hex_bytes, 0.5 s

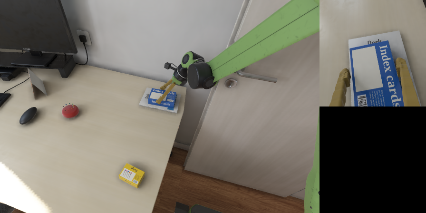R 36 579 648, -50 86 11, 20 0 98, 96. Camera 1373, 4 72 69, 100 -5 0

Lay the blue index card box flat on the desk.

7FD7FE80D8008008006AA
